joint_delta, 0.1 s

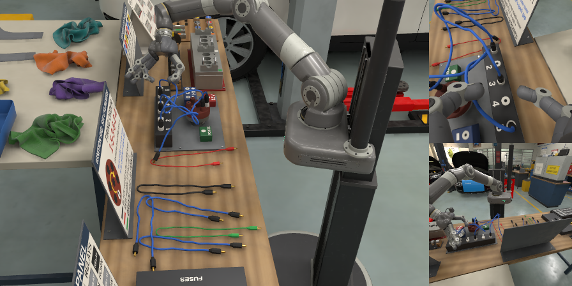R joints 40 59 18 56 -16 116 -66, 653 -174 173, -9 73 -68, 99 1 -12, 49, tips 0 -37 159, 30 124 157, 0 36 161, -30 122 159. Torso joints 812. Base. Camera 198 1501 1171, 11 -79 -60, -99 -17 3

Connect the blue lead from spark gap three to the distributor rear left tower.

R504522501411432610456501t500499500i500500500m500500500r500503497 B500500500
